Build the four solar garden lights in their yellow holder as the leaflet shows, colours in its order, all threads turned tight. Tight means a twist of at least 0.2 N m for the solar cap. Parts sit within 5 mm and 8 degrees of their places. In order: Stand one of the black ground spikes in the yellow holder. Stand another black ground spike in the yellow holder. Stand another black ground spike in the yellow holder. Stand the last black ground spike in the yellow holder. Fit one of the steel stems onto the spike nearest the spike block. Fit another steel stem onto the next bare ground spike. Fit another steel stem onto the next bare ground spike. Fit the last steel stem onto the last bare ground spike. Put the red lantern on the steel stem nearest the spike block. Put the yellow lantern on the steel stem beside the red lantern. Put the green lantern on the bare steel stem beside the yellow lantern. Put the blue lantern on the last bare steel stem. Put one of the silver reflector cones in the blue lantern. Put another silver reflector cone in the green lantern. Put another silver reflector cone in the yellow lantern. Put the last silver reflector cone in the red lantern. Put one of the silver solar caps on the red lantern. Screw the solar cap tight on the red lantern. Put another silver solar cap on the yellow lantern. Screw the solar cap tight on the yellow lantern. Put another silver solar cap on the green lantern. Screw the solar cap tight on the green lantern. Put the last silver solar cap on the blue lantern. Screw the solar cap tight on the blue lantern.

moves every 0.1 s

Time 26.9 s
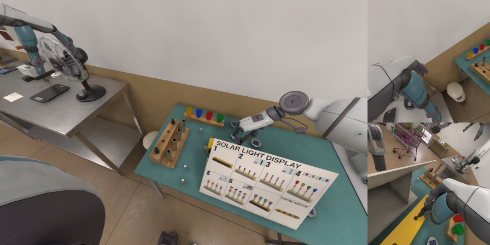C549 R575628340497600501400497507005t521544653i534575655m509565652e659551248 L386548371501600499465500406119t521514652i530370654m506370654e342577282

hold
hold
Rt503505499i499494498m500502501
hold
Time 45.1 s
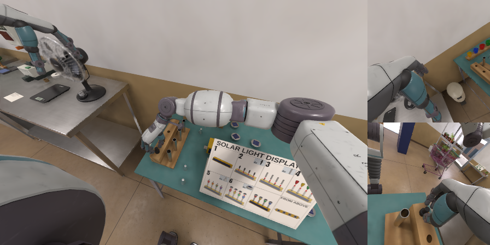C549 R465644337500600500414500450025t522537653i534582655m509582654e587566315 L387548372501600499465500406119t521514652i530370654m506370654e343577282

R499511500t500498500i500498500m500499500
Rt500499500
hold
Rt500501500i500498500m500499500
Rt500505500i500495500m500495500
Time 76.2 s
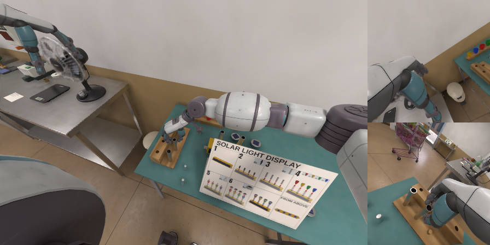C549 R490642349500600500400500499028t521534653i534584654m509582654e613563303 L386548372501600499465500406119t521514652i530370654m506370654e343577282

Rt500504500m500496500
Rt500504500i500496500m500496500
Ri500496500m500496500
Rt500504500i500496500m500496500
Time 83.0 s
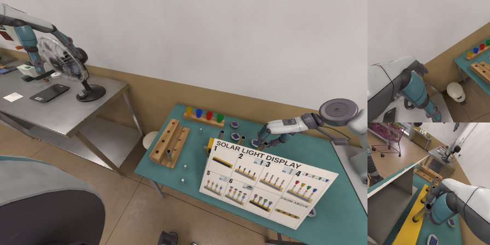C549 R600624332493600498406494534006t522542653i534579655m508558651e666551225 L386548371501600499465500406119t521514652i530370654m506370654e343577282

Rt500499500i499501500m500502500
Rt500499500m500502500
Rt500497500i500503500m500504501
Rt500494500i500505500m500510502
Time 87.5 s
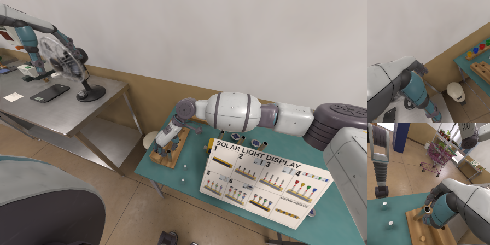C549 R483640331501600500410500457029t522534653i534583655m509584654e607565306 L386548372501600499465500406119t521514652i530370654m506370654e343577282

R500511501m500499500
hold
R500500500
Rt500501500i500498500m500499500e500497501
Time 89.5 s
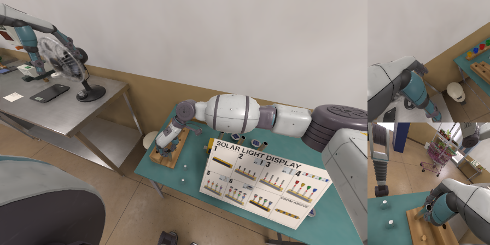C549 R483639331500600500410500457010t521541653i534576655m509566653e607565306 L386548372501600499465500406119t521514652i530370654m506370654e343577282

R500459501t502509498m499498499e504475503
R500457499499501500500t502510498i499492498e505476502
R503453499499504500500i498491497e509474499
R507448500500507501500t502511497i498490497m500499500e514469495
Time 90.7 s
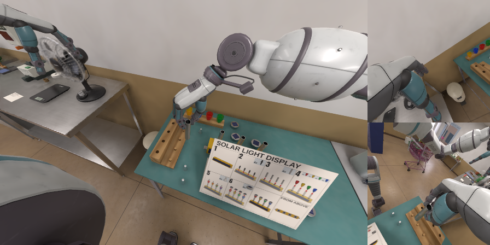C549 R509582330498600500401498485006t519543653i535576655m508562652e635533287 L386548372501600499465500406119t521514652i530370654m506370654e343577282

R552479498499509500500t505511497m500501501e535492457
R553484497499509500500e533495456
R554487497499509500500e531497454
R555490497499509500500e528500453
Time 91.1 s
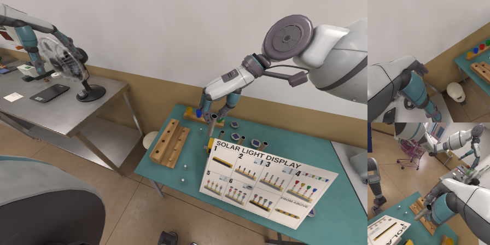C549 R532575328497600500400497499006t520543653i535576655m508563653e650530267 L386548372501600499465500406119t521514652i530370654m506370654e343577282

R556493497499509500500e525501453
R556497497499508500500e523503453
R557501497499508500500t505511497i497487496e520505454
R556502498499509500500e517505454
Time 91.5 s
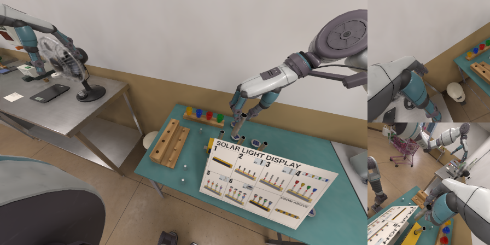C549 R556572327496600500401496512006t520543653i535576655m508563653e660532246 L386548371501600499465500406119t521514652i530370654m506370654e343577282

R556506497499509500500e514506456
R555508496499509499500e512505457
R555512496499509499500e509506461
R554513497500509500500e507507462
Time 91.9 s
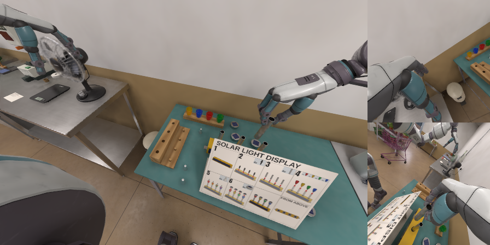C549 R580576325495600499403496525007t520543653i535576655m508563653e666535228 L386548372501600499465500406119t521514652i530370654m506370654e343577282

R553517497500509500500e506508463
R552521497500509500500e504508467
R550525497499509500500e503507470
R548529497499509500500
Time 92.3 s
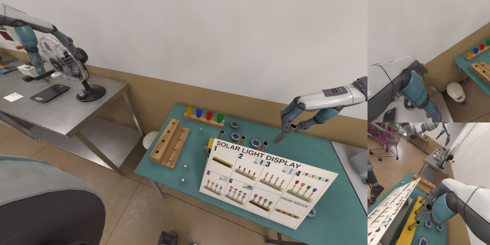C549 R603585324494600499408494538007t520543653i535576655m508563653e668538213 L386548372501600499465500406119t521514652i530370654m506370654e343577282

R544534498500509499500
R539538498500509499500t506512497i497486495
R531542498500509500500
R523543499500508500500
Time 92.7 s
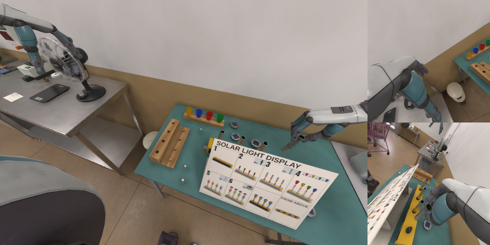C549 R620601323493600500414494550007t521542653i535576655m508563653e668543204 L386548371501600499465500406119t521514652i530370654m506370654e343577282

R513538500500507500500m500498499e500504493
R507530501500505499500
R503519501500503499500
R500512500
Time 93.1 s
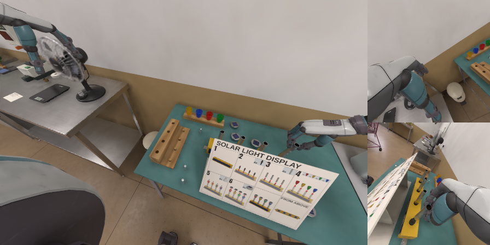C549 R624614323493600499418495557007t522542653i535576655m508562652e668544203 L386547371501600499465500406119t521514652i530370654m506370654e342577282

R499506499
hold
hold
hold
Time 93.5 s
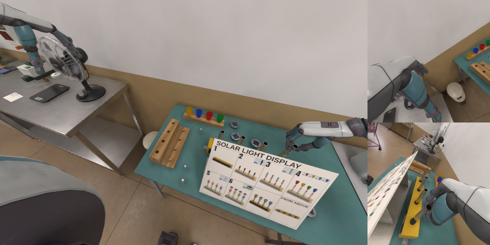C549 R623616323493600500418495557007t522542653i535576655m508561652e668545203 L386547371501600499465500406119t521514652i530370654m506370654e342577282

R499502500500500498500
R498504500499500497500
R498504500
R500504500
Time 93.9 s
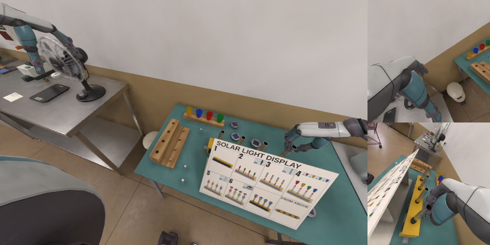C549 R623617323496600499418498557007t522542653i535576655m508561652e668545203 L386547371501600499465500406119t521514652i530370654m506370654e343577282

R500506499500500499500
R500507499
R500505500500500500500
hold
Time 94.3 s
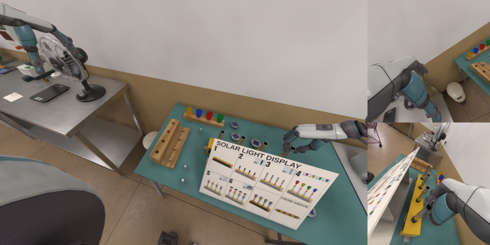C549 R623619322497600499418498557007t522542653i535576655m508561652e668545204 L386547371501600499465500406119t521514652i530370654m506370654e342577282

hold
hold
R500508500
R500516500t503509498i498490497
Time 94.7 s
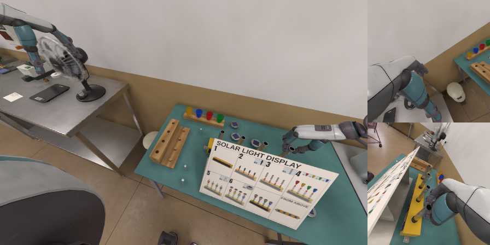C549 R623622322497600499418498557007t522542653i535576655m508561652e668546204 L386547371501600499465500406119t521514652i530370654m506370654e343577282

R500514500t501503499i499497499
R500506500t500499500i500501500
R500502500m500501500
Rt500499500i500501500m500502500
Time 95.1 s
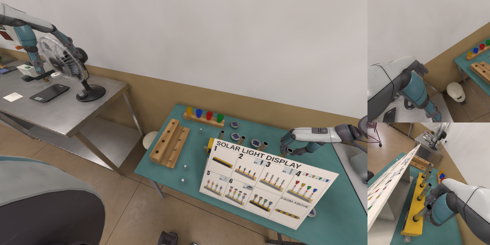C549 R623625322497600499418498557009t521540653i535578655m508562652e668547204 L386547371501600499465500406119t521514652i530370654m506370654e343577282

hold
Rt500497500i500503500m500504501
Rt501495500i499504499m500509501
Rt500496500i499503499m501513502
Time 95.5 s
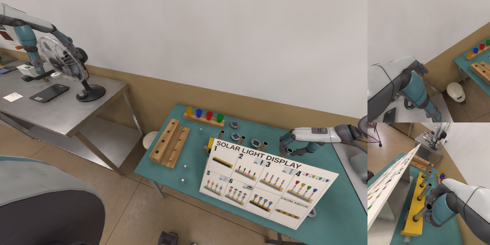C549 R623625322497600499418498557018t521536653i534581655m508569653e668547204 L386547371501600499465500406119t521514652i530370654m506370654e342577282

Rt500499500i499500500m501511502
R499497500i500499500m501508501
R499484500t500498500i500502500m500507501
R498472502t500494500i500506500m500509500
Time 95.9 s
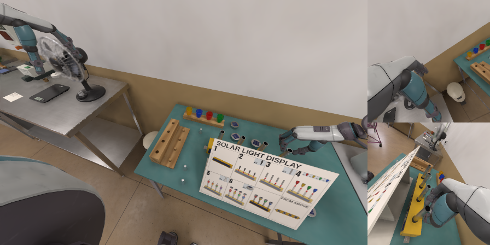C549 R623620323497600499418498557025t521535653i534582655m509580654e668546204 L386547371501600499465500406119t521514652i530370654m506370654e342577282

R491472510500503500500t500490500i500509500m500511500
R482482520500506500500t500489500i500511500m500511500e500494516
R473492531500507500500t500489500i500511500m500511500e499496529
R467501538500508499500t500490500i500510500m500510500
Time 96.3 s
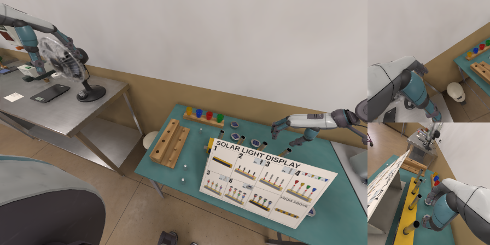C548 R614614333497600499423498564052t521522653i534595655m509594654e668545211 L387548372501600499465500406119t521514652i530370654m506370654e343577283

R464508540500509499500
R464509540500510499500
R464510539501509500500e493501543
R464511539501509500500
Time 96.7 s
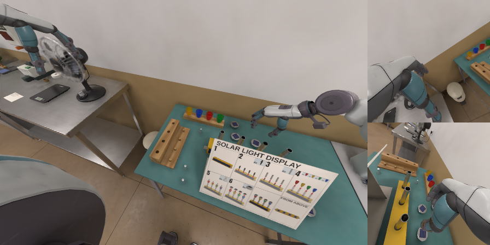C549 R599618350497600498432499574061t521517653i534599655m509599654e665546229 L386548372500600499465499406119t521514652i530370654m506370654e343577282

R465513539501509499500
R465514540501509499500
R464515539502509499500e484504545
R464515539502510499500e481503545
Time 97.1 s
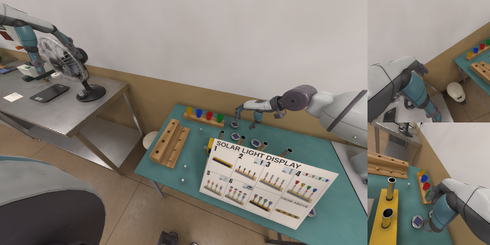C549 R584623367498600499443500582061t521517653i534599655m509599654e659547249 L386548371500600499465499406119t521514652i530370654m506370654e342577282

R465515539501510499500e479506545
R465516539501509499500e476509544
R465519538501509499500e474511543
R465517539502509499500e472511542
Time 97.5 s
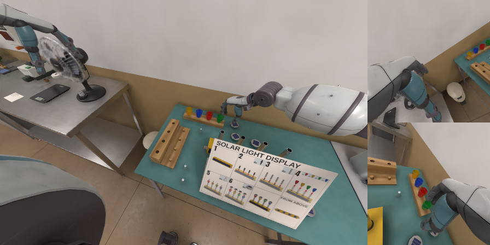C549 R569630384499600499455500589061t521517653i534599655m509599654e649551269 L387548372500600499465500406119t521514652i530370654m506370654e343577282

R465519538501509499500e470514541
R466519538501509499500e467516539
R468517536502509499500e467515535
R471518532502509499500e468515531
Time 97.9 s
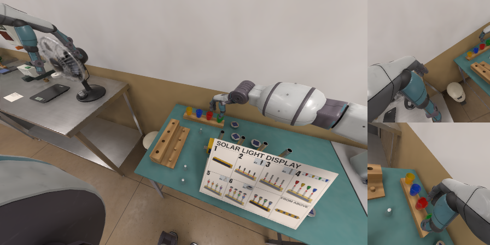C549 R555638399500600499467500594061t521517653i534599655m509599654e635556286 L386548372500600499465499406119t521514652i530370654m506370654e343577282

R477518526501507499500e472514524
R483514520501505499500e479511517
R491508510e489506508
R498505502501501500500
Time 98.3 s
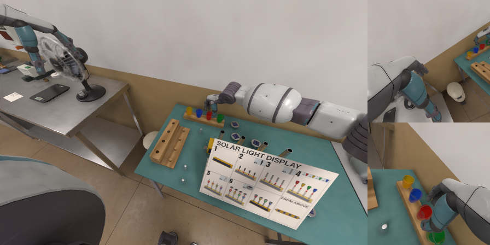C549 R548643406500600500473501596061t521517653i534599655m509599654e625561294 L386548372501600499465499406119t521514652i530370654m506370654e343577282

hold
hold
hold
hold
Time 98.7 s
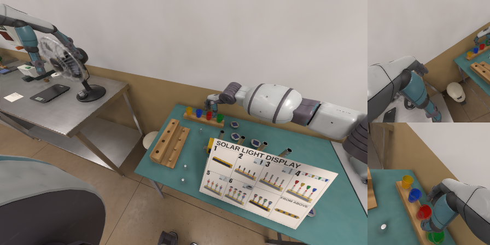C549 R549643406500600500473500596061t521517653i534599655m509599654e625561294 L386548372501600499465500406119t521514652i530370654m506370654e343577282

hold
hold
hold
R501508503t500503500
R502516506t500506500i500498500m500498500
